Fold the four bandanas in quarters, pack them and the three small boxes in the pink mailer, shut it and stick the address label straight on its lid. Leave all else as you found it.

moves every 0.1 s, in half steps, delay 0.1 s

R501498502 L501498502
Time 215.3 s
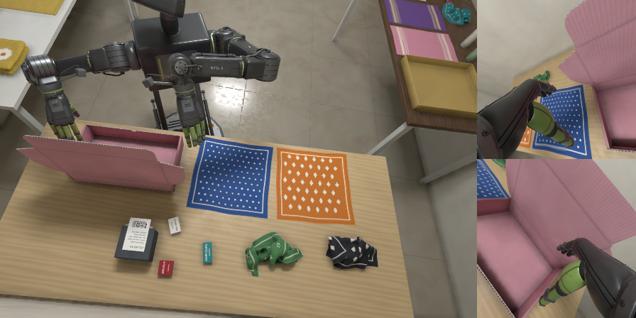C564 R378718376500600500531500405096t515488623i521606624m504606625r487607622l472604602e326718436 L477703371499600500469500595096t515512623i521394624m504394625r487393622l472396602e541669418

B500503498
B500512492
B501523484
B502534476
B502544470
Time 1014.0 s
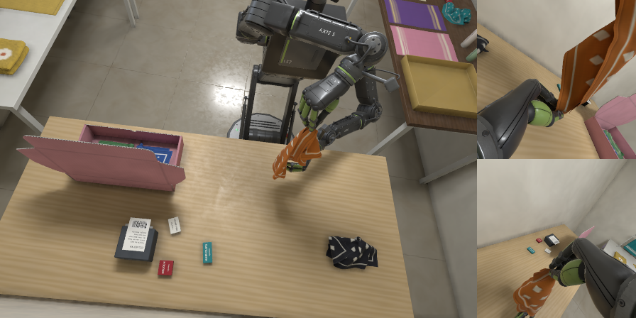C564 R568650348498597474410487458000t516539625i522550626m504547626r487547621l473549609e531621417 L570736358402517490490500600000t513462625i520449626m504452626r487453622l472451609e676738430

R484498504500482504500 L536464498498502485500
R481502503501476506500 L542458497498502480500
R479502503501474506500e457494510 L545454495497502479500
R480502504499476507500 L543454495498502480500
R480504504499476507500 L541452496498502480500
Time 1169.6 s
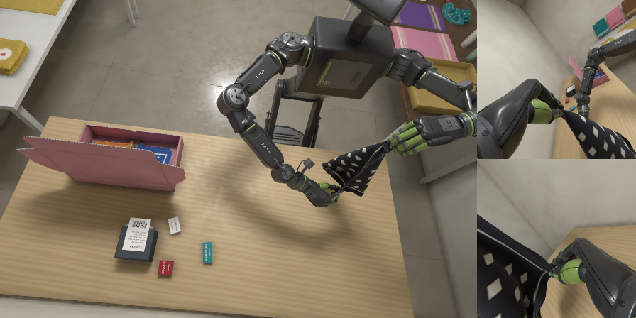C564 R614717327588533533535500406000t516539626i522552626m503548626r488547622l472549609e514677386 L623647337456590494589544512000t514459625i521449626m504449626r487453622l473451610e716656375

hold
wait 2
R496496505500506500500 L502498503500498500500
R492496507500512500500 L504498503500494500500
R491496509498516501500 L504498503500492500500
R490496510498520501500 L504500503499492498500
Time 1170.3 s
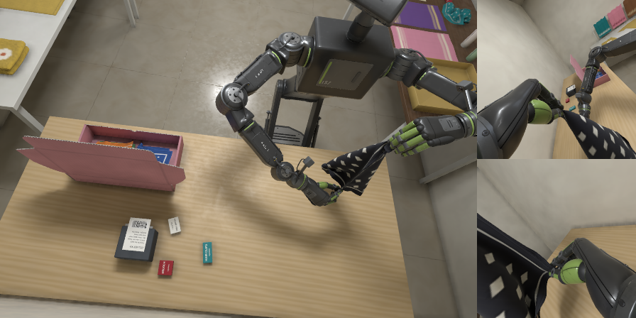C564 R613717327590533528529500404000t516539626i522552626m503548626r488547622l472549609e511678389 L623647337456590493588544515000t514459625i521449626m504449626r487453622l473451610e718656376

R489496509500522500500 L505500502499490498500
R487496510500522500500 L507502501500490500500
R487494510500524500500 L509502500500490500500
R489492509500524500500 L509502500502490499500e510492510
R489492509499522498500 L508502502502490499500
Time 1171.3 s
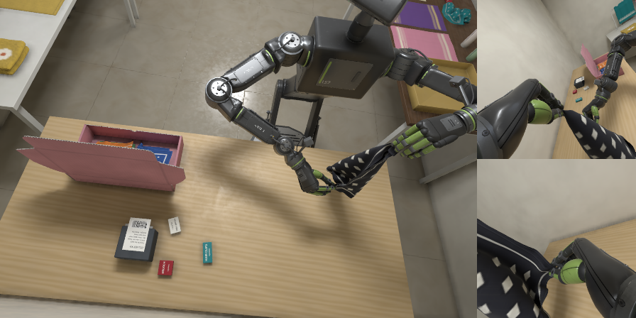C564 R606714329593533488487500401000t516539626i522552626m503547626r488547622l472549609e501689402 L627649336460590485585543531000t514459625i521449626m504449626r487453622l473451610e723654381

R487488510499522498500 L509504500500490500500
R486488508500520500500e499520510 L509504500500488500500
R487488505499514510500 L510502501500488500500
R486486503499506519500 L512504500499486498500
R485482502498500522500 L511504499501484497500
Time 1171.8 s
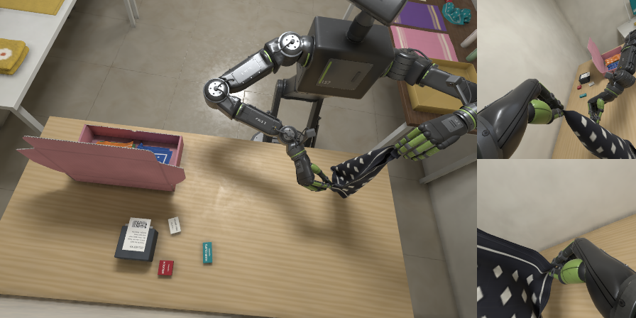C564 R602711330588537471470498405000t516539626i522552626m503547626r488547622l472549609e500689404 L630650335461590482581543539000t514459625i521449626m504449626r487453622l473451610e726653384

R485482502498500522500 L512504498502482499500
R483480503499500523500 L512504498500482500500
R483478503499500523500 L513504499500482500500
R483478503499500523500 L513506499501484497500
R483478503499500523500 L512506498501484497500e507490512
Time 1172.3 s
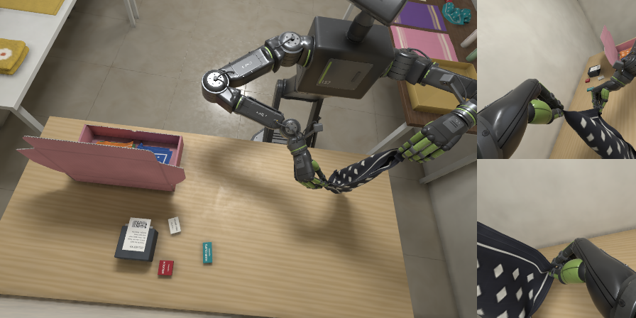C564 R597708330579553471471492405000t516539626i522552626m503547626r488547622l472549609e499681404 L633652333465591477575542552000t514458625i521449626m504449626r487453622l473451610e728652386

R482476501498500522500 L512508498500482500500e507490512
R483476503498500522500 L512506498500482500500e508496510
R483474503499500523500 L512508498501484497500e504494507
R485474502499500523500 L512508498501484497500
R485474502498502522500e507464496 L511510496502482499500
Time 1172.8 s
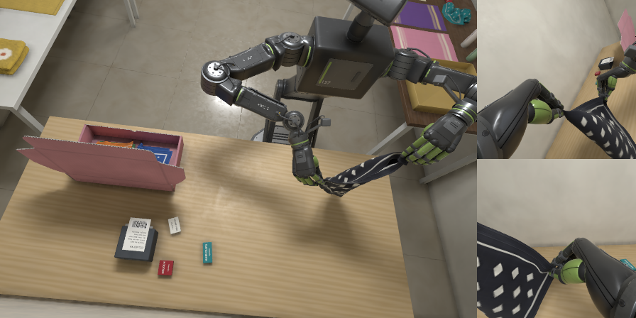C564 R591702330564570470474484405000t516539625i522552626m503547626r488547622l472549609e499669404 L637655332471592472565540564000t514458625i521449626m504450626r487453622l473451610e730650390

R485476502499502523500 L510510497502482499500
R486474503499500523500 L508510498500482500500
R486474503499500523500 L507512496499480498500
R486472503498500522500 L507512496501478497500
R486472503499500523500 L507514496502478499500
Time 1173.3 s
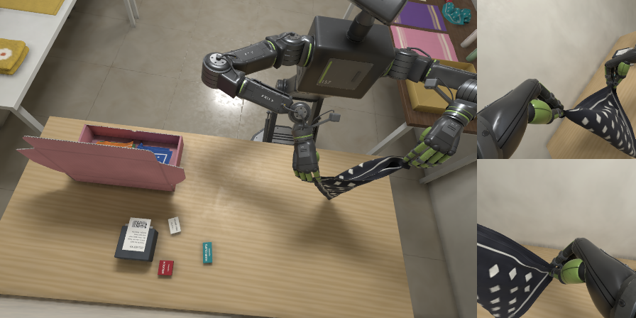C564 R587697330549581469477478405000t516539625i522552626m503547626r488547622l472549609e500662404 L639658330476592469554539574000t515458625i521449626m504450626r487453622l473451610e731649390

R488472502499500523500 L507516496502478499500
R488472502498502522500 L507518496502478499500
R488470502498502522500e512464500 L507520496502478499500
R488468502499500523500e513464499 L506522494502478499500
R489468504499500523500 L506522494502478499500
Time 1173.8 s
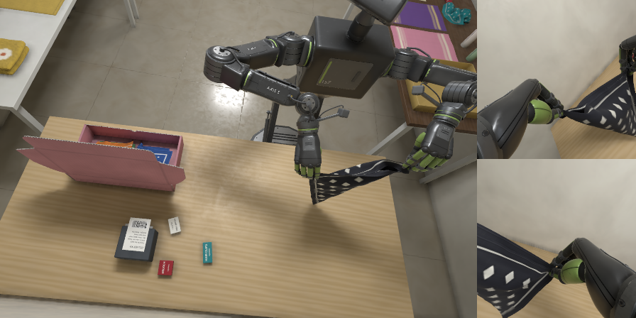C564 R582689330529590468483472406000t516539625i522552626m503547626r488547622l472549609e503652403 L642664328485593466536537586000t515458625i521449626m504450626r487453622l473451610e728647389

R489468504499500523500 L504524495502478499500
R489468504499500523500 L504526495502478499500
R488466502498502522500 L505526493501478497500
R488466502498502522500 L505528493501478497500e482492487
R490468503498500522500 L504528495502478499500
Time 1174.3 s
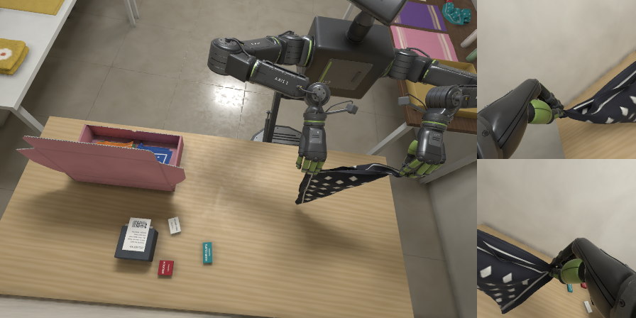C564 R578681330508594466489467406000t516540625i522552626m503547626r488547622l472549609e506645403 L643672325493594465517535592000t515458625i521449626m504450626r487453622l473451610e724646385

R493474504501500518500 L503520498500482500500
R495480503500500512500 L502514499500488500500
R497488502499500507500 L502506499
Lm500506497
hold
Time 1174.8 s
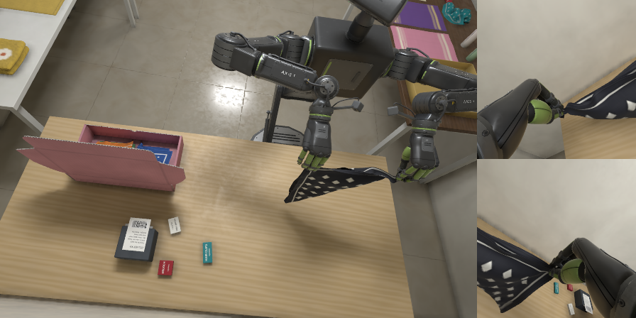C564 R576676330497594466493466406000t516540625i522552626m503547626r488547622l472549609e508642403 L644676324497594466506535594000t515458625i521448626m504451626r487453622l473451610e721646383

hold
Li499514494
hold
hold
Lt500478491
